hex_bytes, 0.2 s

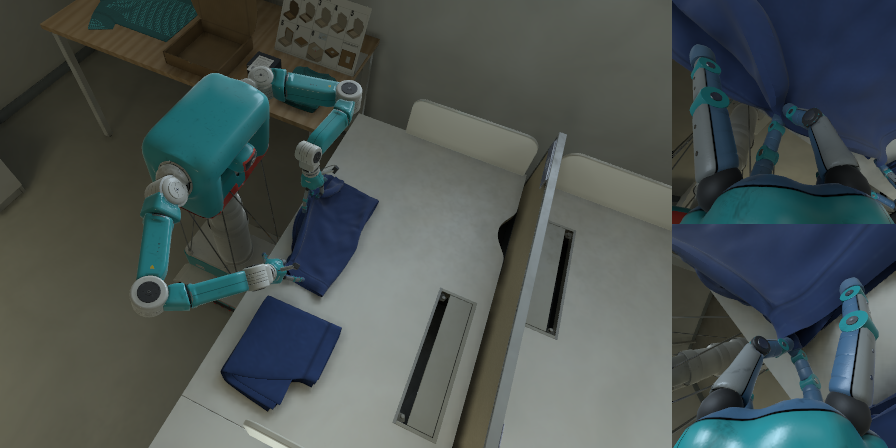R -85 1345 696, 32 76 56, -44 64 -62, 0, tips 0 5 118, 75 0 122, 0 11 125, -83 0 119. L 11 1303 974, 12 99 -7, 88 -14 -45, 0, tips 0 7 125, 85 0 118, 0 -5 127, -75 0 122. Base. Camera 1392, 6 84 55, 100 -7 0

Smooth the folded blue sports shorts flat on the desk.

800800800800800800FFF8008008008008008008008008008008008007F87FA806800800800FFF800800800800800800800800800800800800800800800
